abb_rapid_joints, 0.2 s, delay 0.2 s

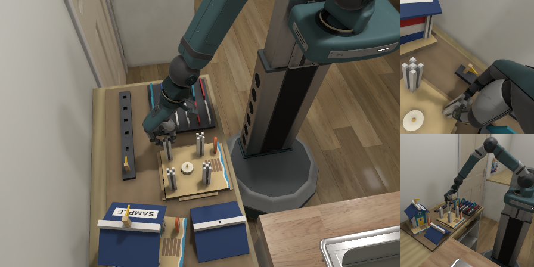R joints 73 47 100 6 20, 250 -544 991, 15 20 -97, 1 -98 -20, 7, tips 16 30 125, 16 62 126, 7 44 67. Torso joints 807. Base. Camera 733 -542 1741, -54 11 -83, 19 98 1
MoveAbsJ [73.3,47.3,100.5,5.7,19.6], vmax, fine, tool0;
g_MoveTo 7.2;
Set_thumb [15.8,30.3,124.6];
Set_index [15.5,61.6,125.6];
Set_middle [6.8,43.5,67.4];
Set_torso [806.8];
Set_base [0.0,0.0,0.0];

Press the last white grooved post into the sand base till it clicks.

MoveAbsJ [73.2,49.7,99.4,4.5,19.7], vmax, fine, tool0;
g_MoveTo 0.0;
Set_thumb [16.2,42.3,121.3];
Set_index [17.0,51.0,122.1];
Set_middle [6.8,44.4,63.5];
